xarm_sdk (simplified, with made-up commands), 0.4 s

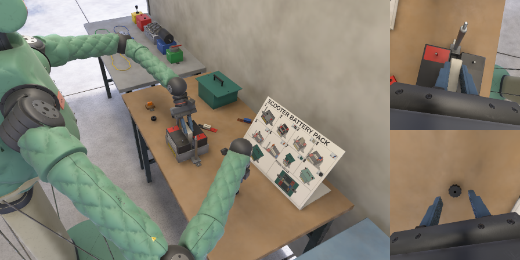R 704 -391 58, 0 0 -100, 90 43 0, 54. L 635 -71 140, 1 -51 -86, -100 0 -1, 21. Base. Camera 223 -990 1018, 33 68 -66, 90 -44 -1
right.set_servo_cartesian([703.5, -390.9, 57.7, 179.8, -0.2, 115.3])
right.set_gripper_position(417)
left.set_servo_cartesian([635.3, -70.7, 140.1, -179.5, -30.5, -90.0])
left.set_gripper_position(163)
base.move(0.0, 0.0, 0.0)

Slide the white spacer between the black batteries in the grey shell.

right.set_servo_cartesian([703.5, -390.6, 57.8, 179.8, -0.2, 115.3])
left.set_servo_cartesian([635.2, -61.2, 136.3, -179.4, -34.7, -90.1])
left.set_gripper_position(0)
base.move(0.0, -0.1, 0.0)
